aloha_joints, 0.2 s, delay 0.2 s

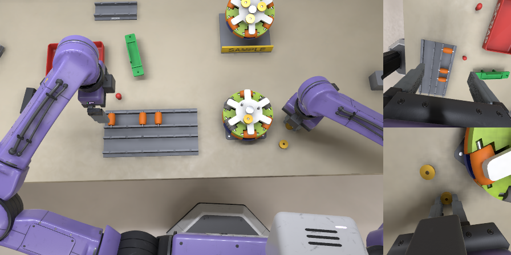R joints 81 48 101 114 -53 -119 -34, 452 -152 17, 0 0 -100, 65 76 0, 23. L joints 145 72 55 107 -24 -129 -7, 438 365 175, 0 0 -100, 100 7 0, 94. Torso joints 581. Base. Camera 142 132 963, 29 1 -96, 5 -100 0
[2.526, 1.256, 0.966, 1.866, -0.414, -2.252, -0.126, 1.00, 1.421, 0.833, 1.761, 1.984, -0.932, -2.077, -0.589, 0.25, 0.581, 0.000, 0.000, 0.000]

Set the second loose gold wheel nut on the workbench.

[2.526, 1.255, 0.966, 1.866, -0.414, -2.252, -0.126, 1.00, 1.421, 0.833, 1.760, 1.985, -0.933, -2.076, -0.589, 0.38, 0.581, 0.000, 0.000, 0.000]
